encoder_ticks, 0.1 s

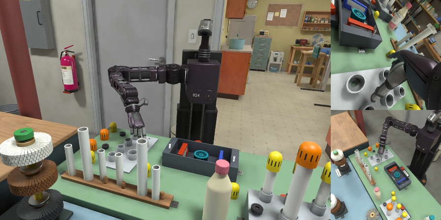R joints 73 86 -80 121 80 -47 7, 427 -290 969, 0 -1 -100, 87 49 0, 74, tips 12 -18 100, 19 99 100, 5 37 62, -8 34 55, -18 32 50. Torso joints 676. Base. Camera 1281 -122 1451, -93 -6 -37, -8 100 3
2876,3029,1134,3421,2960,1509,2133,74,12,-18,100,19,99,100,5,37,62,-8,34,55,-18,32,50,676,0,0,2048

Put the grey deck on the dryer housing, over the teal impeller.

2837,3070,1112,3389,2944,1572,2133,74,12,-18,100,19,102,98,5,37,62,-8,33,54,-18,32,50,676,0,0,2048
